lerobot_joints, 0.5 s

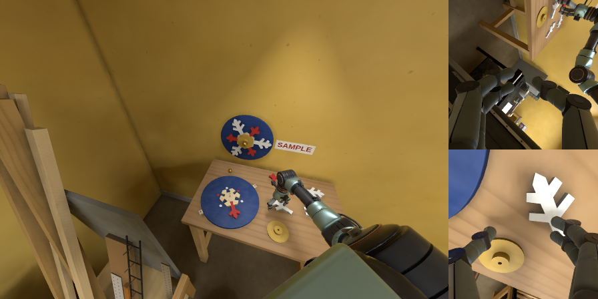R joints 6 37 70 37 -82 81, 415 -511 901, -3 1 -100, -5 -100 -1, 77, tips 0 -48 146, 12 46 146, -12 47 146. L joints -49 -1 141 -123 94 -69, 155 35 1089, -4 -85 -53, 34 -51 79, 25, tips 0 21 145, 12 -20 147, -12 -20 147. Torso joints 917. Base. Head -26 39. Camera 128 -39 1690, 70 -34 -63, -44 -90 0
{"right_j1.pos": 5.9, "right_j2.pos": 36.9, "right_j3.pos": 70.0, "right_j4.pos": 37.3, "right_j5.pos": -81.7, "right_j6.pos": 81.0, "right_grip.pos": 61, "right_thumb_x.pos": 0.0, "right_thumb_y.pos": -47.7, "right_thumb_z.pos": 145.7, "right_index_x.pos": 11.5, "right_index_y.pos": 46.4, "right_index_z.pos": 146.5, "right_middle_x.pos": -11.5, "right_middle_y.pos": 46.9, "right_middle_z.pos": 146.5, "left_j1.pos": -48.9, "left_j2.pos": -1.4, "left_j3.pos": 140.5, "left_j4.pos": -122.6, "left_j5.pos": 94.2, "left_j6.pos": -69.3, "left_grip.pos": 20, "left_thumb_x.pos": 0.0, "left_thumb_y.pos": 21.3, "left_thumb_z.pos": 145.4, "left_index_x.pos": 11.5, "left_index_y.pos": -20.4, "left_index_z.pos": 146.8, "left_middle_x.pos": -11.5, "left_middle_y.pos": -20.4, "left_middle_z.pos": 146.8, "t1.pos": 917.4, "forward.pos": 0.0, "left.pos": 0.0, "turn_left.pos": 0.0, "pan.pos": -25.8, "tilt.pos": 39.0}

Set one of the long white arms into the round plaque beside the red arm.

{"right_j1.pos": 3.3, "right_j2.pos": 41.4, "right_j3.pos": 67.6, "right_j4.pos": 42.7, "right_j5.pos": -76.7, "right_j6.pos": 81.0, "right_grip.pos": 62, "right_thumb_x.pos": 0.0, "right_thumb_y.pos": -47.2, "right_thumb_z.pos": 145.0, "right_index_x.pos": 11.5, "right_index_y.pos": 46.2, "right_index_z.pos": 146.4, "right_middle_x.pos": -11.5, "right_middle_y.pos": 47.2, "right_middle_z.pos": 146.5, "left_j1.pos": -48.9, "left_j2.pos": -1.4, "left_j3.pos": 140.5, "left_j4.pos": -122.6, "left_j5.pos": 94.2, "left_j6.pos": -69.3, "left_grip.pos": 20, "left_thumb_x.pos": 0.0, "left_thumb_y.pos": 21.2, "left_thumb_z.pos": 145.7, "left_index_x.pos": 11.5, "left_index_y.pos": -20.8, "left_index_z.pos": 146.9, "left_middle_x.pos": -11.5, "left_middle_y.pos": -20.8, "left_middle_z.pos": 146.9, "t1.pos": 917.4, "forward.pos": 0.0, "left.pos": 0.1, "turn_left.pos": 0.0, "pan.pos": -25.6, "tilt.pos": 39.0}
